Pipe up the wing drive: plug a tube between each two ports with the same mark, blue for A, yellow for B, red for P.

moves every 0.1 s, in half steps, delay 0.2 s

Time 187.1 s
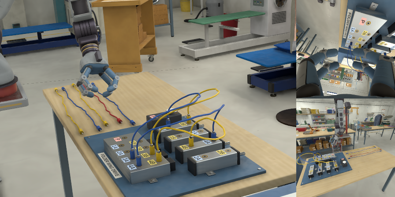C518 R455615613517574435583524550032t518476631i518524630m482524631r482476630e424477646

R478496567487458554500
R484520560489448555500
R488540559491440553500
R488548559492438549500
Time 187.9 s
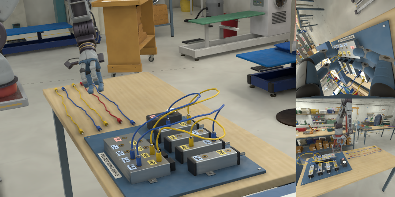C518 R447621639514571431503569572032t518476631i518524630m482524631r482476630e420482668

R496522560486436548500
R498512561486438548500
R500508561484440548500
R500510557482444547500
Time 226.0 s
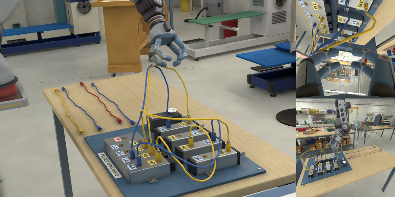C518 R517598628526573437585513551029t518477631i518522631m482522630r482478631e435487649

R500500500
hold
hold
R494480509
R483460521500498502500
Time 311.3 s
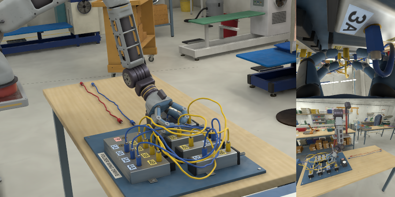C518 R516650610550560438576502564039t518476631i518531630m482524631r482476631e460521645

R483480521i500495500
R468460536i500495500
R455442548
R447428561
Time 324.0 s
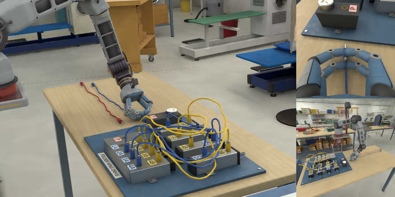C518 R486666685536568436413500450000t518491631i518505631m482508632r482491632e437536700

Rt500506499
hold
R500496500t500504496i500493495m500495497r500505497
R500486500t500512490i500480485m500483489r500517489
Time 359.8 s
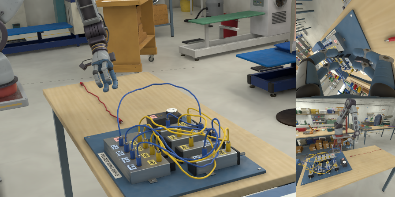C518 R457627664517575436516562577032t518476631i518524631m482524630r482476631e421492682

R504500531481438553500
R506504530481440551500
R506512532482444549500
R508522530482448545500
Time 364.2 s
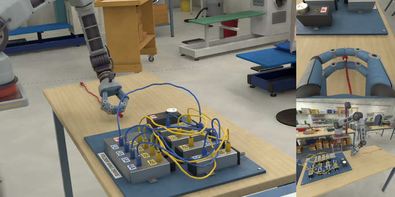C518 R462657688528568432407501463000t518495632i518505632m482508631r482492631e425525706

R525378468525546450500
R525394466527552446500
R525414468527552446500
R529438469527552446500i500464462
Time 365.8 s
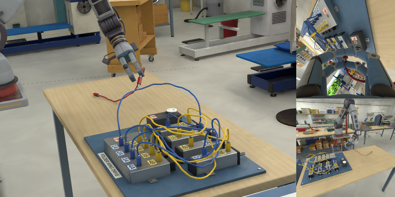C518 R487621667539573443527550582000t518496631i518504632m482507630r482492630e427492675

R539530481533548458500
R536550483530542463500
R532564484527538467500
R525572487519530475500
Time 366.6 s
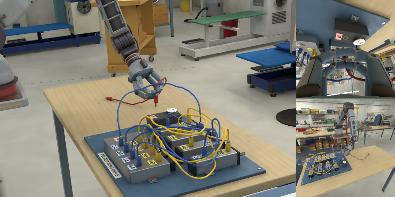C518 R500640660543573447580496560000t518496631i518504632m482507630r482492630e441507674

hold
hold
hold
hold
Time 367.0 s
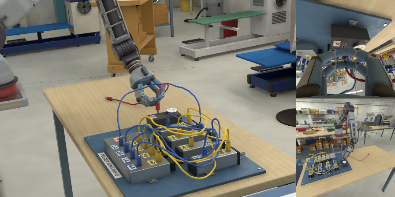C518 R501643660544573448581493558000t518496631i518504632m482507630r482492630e442509675

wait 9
R503504505
R504510509
R505512505
R504512499
R502510498
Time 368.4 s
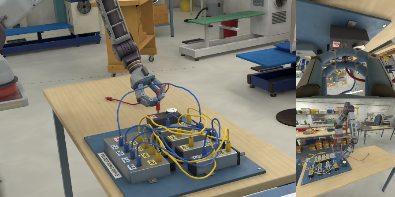C518 R501644661544573448581493558000t518496631i518504632m482507630r482492630e443510675

R500510500
hold
R500504500
hold
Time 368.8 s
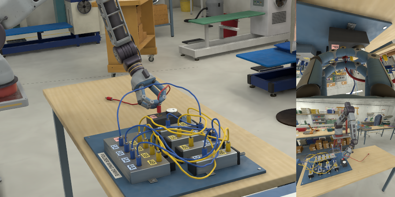C518 R502646661544573448581493558000t518496631i518504632m482507630r482492630e444512676

hold
hold
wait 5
R500502492518500500500
R499504485533500499500
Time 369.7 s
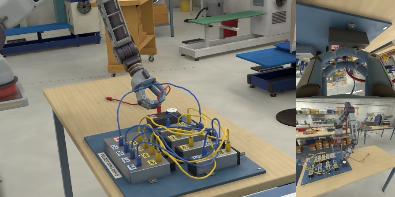C518 R502647661544573448581493558000t518496631i518504632m482507630r482492630e444512676

R497512485529502498500
R497526495
R500530500504500501500
R500532500m500466468r500534468
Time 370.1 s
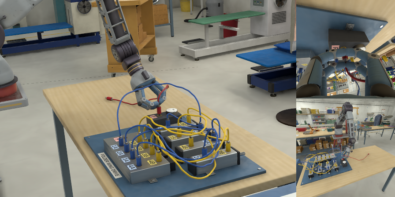C518 R502647659545580459581484556000t518496631i518504632m482507630r482492630e444508670

R503528496
R503522496m500466470r500534470
R500508498
R498494500
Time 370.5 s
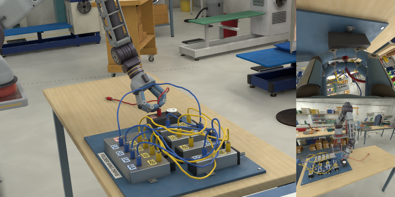C518 R502649659545580460581482556000t518496631i518504632m482508628r482492628e445510670

R498492500m500466469r500534469
R500492500m500466467r500534467
Rr500534466
hold
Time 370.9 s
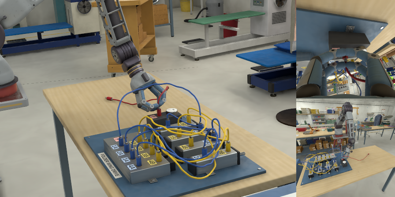C518 R501648659544580460581483556000t518496631i518504632m482508631r482493631e445509670

R500496500m500466466
hold
hold
hold
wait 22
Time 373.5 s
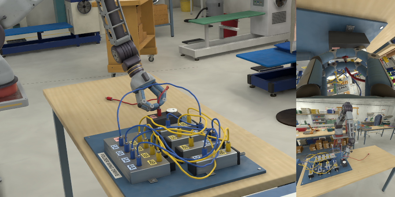C518 R501648659544581461581483556000t518496631i518504632m482507631r482493631e445508670

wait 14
R500498500t500519482i500469470m500471473r500529473
R500500500t500503493i500490488m500489489r500511489
R497498504t500486500i500513498m500511499r500489499
R487484514t500481502i500520500m500517500r500483500
R474468525m500519501r500481501
R459450541t500492501m500515500r500489501
R447442550t500498499m500508500r500497500
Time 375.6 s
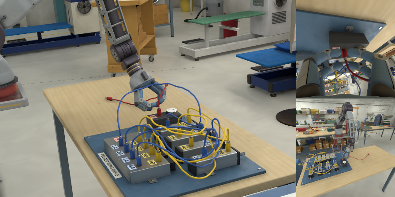C518 R500646661544580461581483556021t518480631i518517630m482518630r482482630e444508670

R431436555500500502500
R423442556500500508500m500498500
R433460556504500521500m500496501
R451480557508502532500
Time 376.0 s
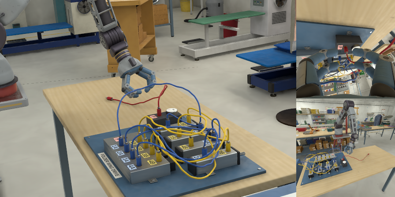C518 R488634671544581461581483556032t518476631i518524631m482529630r482475630e433497675

R465494562512502539500m500497500
R468496567516500542500
R471498574518498542500
R471498582521496545500
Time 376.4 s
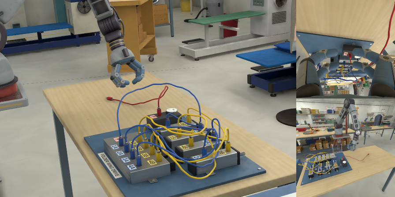C518 R478630684525591466583498555032t518476631i518524631m482524631r482475630e425491676

R468496596529496549500
R466494607537496550500
R462492617543494550500
R461496621545494548500
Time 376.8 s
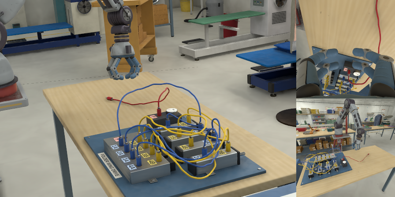C518 R470629702496598482580514559032t518476631i518524631m482524630r482475630e426492677

R463504619548494545500
R466518616549494539500
R469536600545496530500
R474554587540498525500
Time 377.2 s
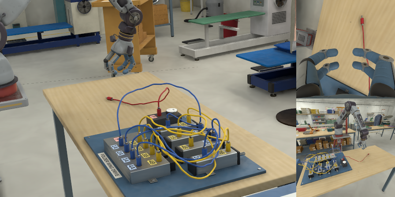C518 R461629727465593511571519568032t518476631i518524631m482524630r482475630e431499680

R477566571535500519500
R482572560530500514500
R484572550527500510500
R487570544523502507500
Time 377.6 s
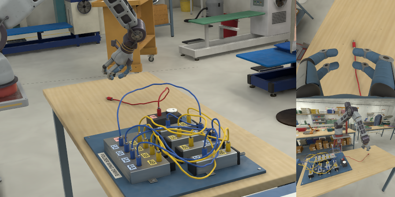C518 R455639745451581533567511573032t518476631i518524631m482524630r482475630e437513686

R488566538521502506500
R489560534519500506500
R492550527513500505500
R494534519510502502500
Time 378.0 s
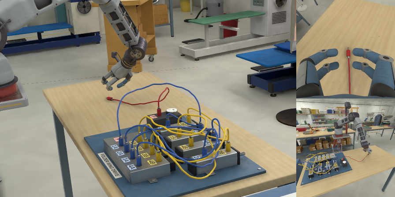C518 R452652754447572545567503574032t518476631i518524631m482524630r482475630e441528691

R498516510506502501500
R500506502
hold
hold
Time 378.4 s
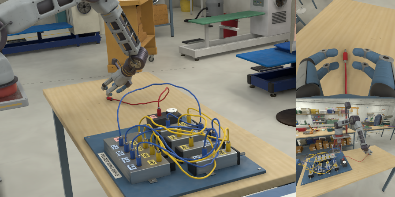C518 R451658758446568549567500574032t518476631i518524631m482524630r482475630e443537693

hold
R498512500500502500500t500503500i500496500m500497500r500503500
R496524499500506500500t500504500i500495500m500495500r500505500
R494530499t500504500i500495500m500495500
R498524500t500503500i500495500m500495500r500505500
R500520502t500503500i500495500m500495500r500505500
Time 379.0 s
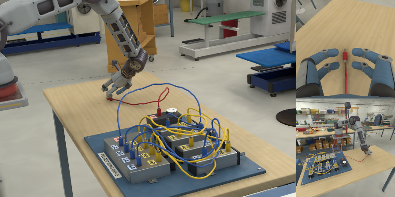C518 R451660758447568550569500573027t518478631i518521631m482522630r482478630e443538694

R500518500t500503500i500495500m500495500r500505500
R500514500t500503500i500495500m500495500r500505500
R500508500t500504500i500495500m500495500r500505500
R500504500t500504500i500495500m500495500r500505500
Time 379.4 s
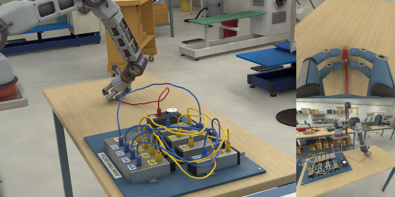C518 R450665758447568551569500572016t518483631i518514631m482515630r482484630e444543694

R500502500t500504500i500495500m500495500r500505500
Rt500504500i500495500m500495501r500505501
Rt500504500i500495500m500495501r500505501
Rt500505500i500495500m500495500r500505500
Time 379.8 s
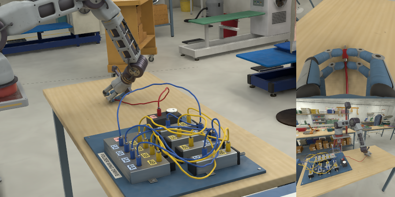C518 R450666758447568551569500572006t518487631i518509631m482510630r482489630e444543694

Rt500505499i500495499m500494499r500506499
Rt500505500i500495500m500498499r500502499
Rt500505499i500495499
R498502500t500506499
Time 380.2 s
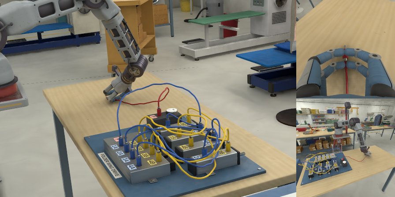C518 R451666758447568551569500572000t518492632i518505632m482509632r482491632e444543694

R498494500t500507498
R498480500m500498499
R500452500t500508493i500486491m500489493r500511493
R501430494498500500500t500516486i500474478m500476482r500524482
R503408474491500494500t500523477i500465464m500467469r500533469
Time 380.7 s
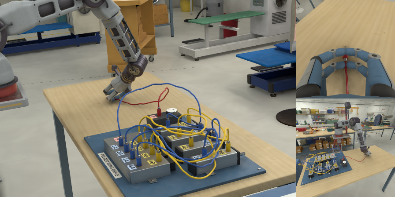C518 R450664758447568551569500572000t518494633i518506634m482509632r482491632e444541694

R506398450484500490500t500525476i500464460m500465465r500535465
R507394428479502485500i500464461m500465466r500535466
R509402414473502484500i500464462r500535467
R510406404469502481500m500465467
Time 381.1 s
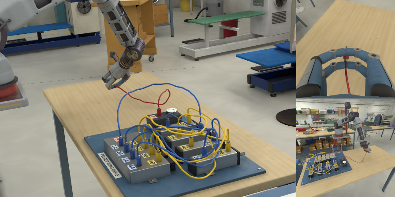C518 R451647753450573547570501572000t518496631i518504632m482508630r482492630e440523690

R513414398469502481500
R512426390468502479500
R514440384464502476500
R513458376461502474500
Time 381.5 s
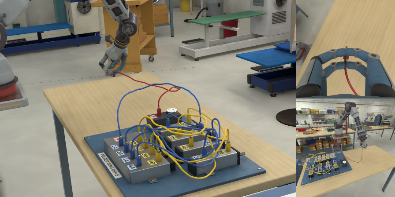C518 R453628733461586533572506569000t518496631i518504632m482508630r482492630e431499679

R516474373461502474500
R516490371461504474500
R517500369461504472500
R517506369461504472500
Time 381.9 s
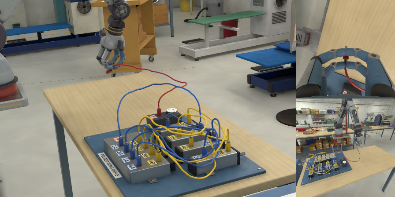C518 R456619708477597510575510566000t518496631i518504632m482508630r482492630e422484668

R519508369461504472500
R519508369461504470500
R519506369463502470500
R518508371463502470500
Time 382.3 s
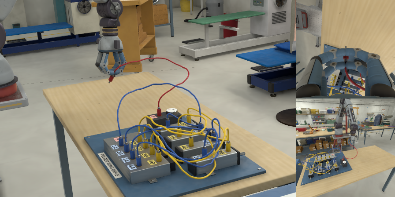C518 R460619680496599485579512560000t518496631i518504632m482508630r482492630e418478662

R518510371463504470500
R519516375465504470500
R518524381467502471500
R517538395471502474500
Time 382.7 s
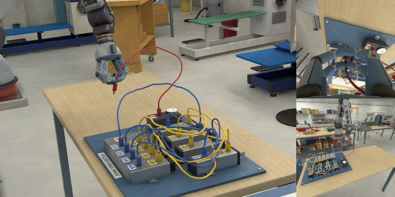C518 R464621653515591461583510555000t518496631i518504632m482508630r482492630e419478659

R515550409474502476500
R513562425479502481500
R510570441483500484500
R507572456488500487500
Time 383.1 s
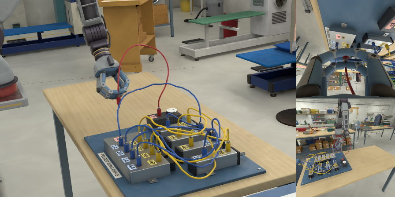C518 R468627630529577444585506552000t518496631i518504632m482508630r482492630e431486658

R504568468491500492500
R502552478495500495500
R502536488
R501518494498500498500
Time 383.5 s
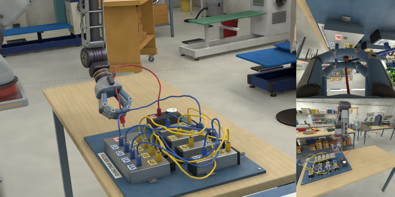C518 R469641620535569437586504551000t518496631i518504632m482508630r482492630e445503659

hold
hold
hold
hold
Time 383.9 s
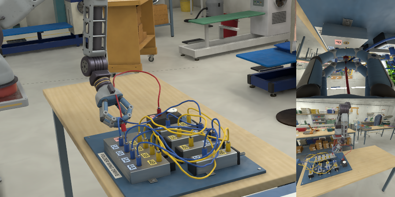C518 R470646618536568436586503551000t518496631i518504632m482508630r482492630e449509660

hold
hold
hold
hold
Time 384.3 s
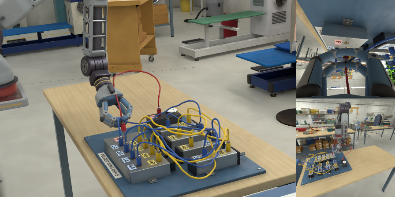C518 R470646618536568436586503551000t518496631i518504632m482508630r482492630e449508660

hold
hold
hold
hold
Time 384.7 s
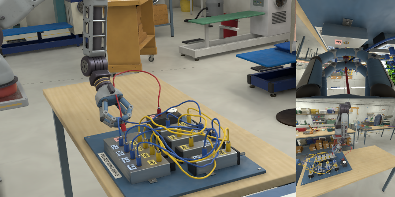C518 R470646618536568436586503551000t518496631i518504632m482508630r482492630e449508660

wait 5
R496510507
R493518513
R496520509
R500514498
R503510496
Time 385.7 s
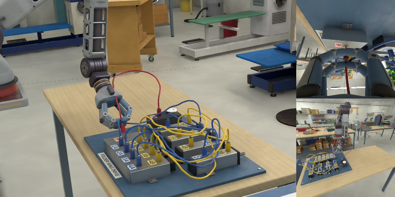C518 R469648620536568436586503551000t518496631i518504632m482508630r482492630e449510662

R502508500
R500506502
hold
hold
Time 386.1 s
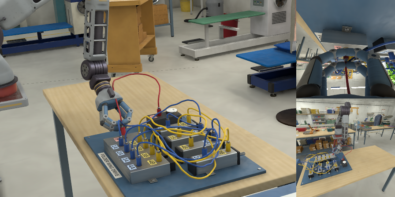C518 R469650620536568436586503551000t518496631i518504632m482508630r482492630e451513662

hold
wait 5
R506500489526500513500
R510500480548500524500
R507508477543500521500r500534468
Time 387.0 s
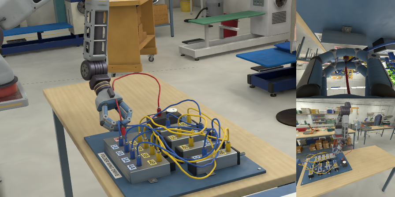C518 R469650620536568436586503551000t518496631i518504632m482508630r482492630e451513662

R502524492
R498530500m500466468
R498532498
R499530496m500466471r500534471
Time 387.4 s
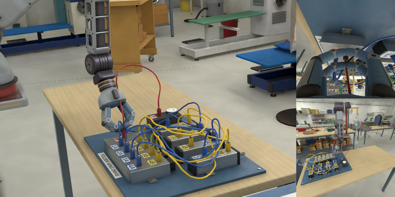C518 R470652618528584453586500552000t518496631i518504632m482508628r482492628e450504647

R501524494
R498510498m500466475r500534475
R496496501m500466474r500534474
R496492501m500466472r500534472
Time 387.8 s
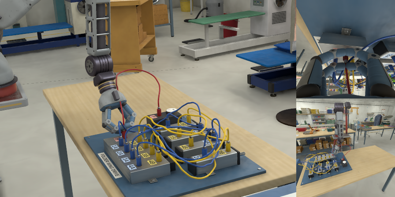C518 R471652617528584453586500552000t518496631i518504632m482508626r482492627e451505646

R498494500m500466469r500534469
Rm500466467r500534467
Rm500466466
hold
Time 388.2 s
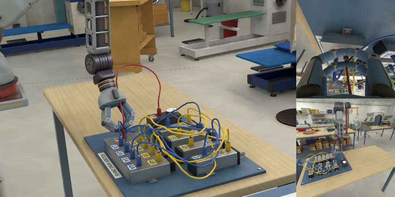C518 R470651618527585454586501552000t518496631i518504632m482507630r482493630e450503646

hold
hold
hold
hold
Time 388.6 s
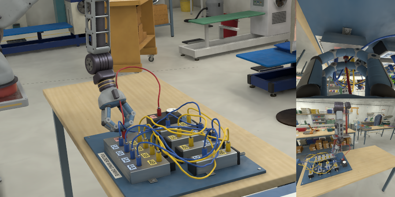C518 R470651618527585454586501552000t518496631i518504632m482507630r482493630e450503646

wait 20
Rt500521480i500467467m500469471r500531471
Rt500507491i500484485m500485487r500515487
R500500500t500489499i500510497m500507498r500492498
Rt500481501i500520499m500516500r500484500
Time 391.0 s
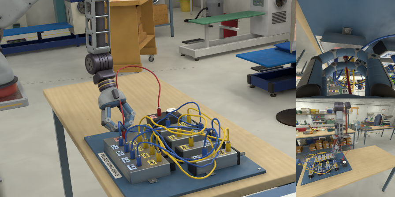C518 R470651618527585454586501552000t518495631i518504632m482507630r482493630e450503646

Rt500483504m500518501r500481501
Rt500490502i500513502r500487502
Rt500497500m500505501r500496501
Rm500500501
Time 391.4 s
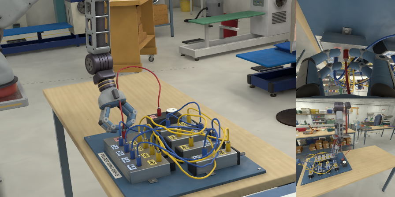C518 R470651618527585454586501552024t518479631i518519630m482520630r482480630e450503646

Rt500500499m500499500r500501500
hold
hold
R500502500
R494494507
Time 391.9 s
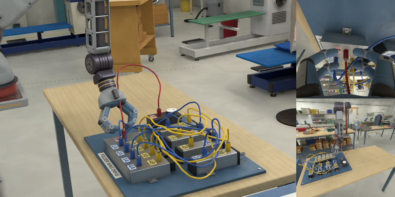C518 R470651618527585454586501552032t518476631i518524631m482524631r482476631e450503646

R484480519
R473462533
R462448545
R453436558
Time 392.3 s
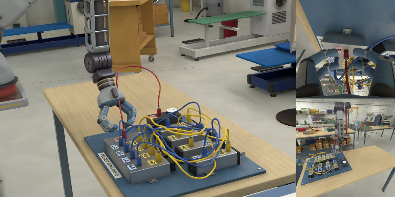C518 R469649619527585454586501552032t518476631i518524631m482524631r482476631e448502648

R447430567498502502500
R444424572497502504500
R441422578495502505500
R439420579495502505500
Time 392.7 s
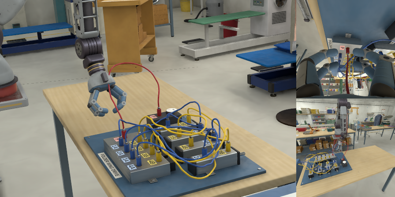C518 R459635633526584453586502551032t518476631i518524631m482524631r482476631e430486659

R438420581495502505500
R441420580495502505500
R444424582495502505500
R450430586
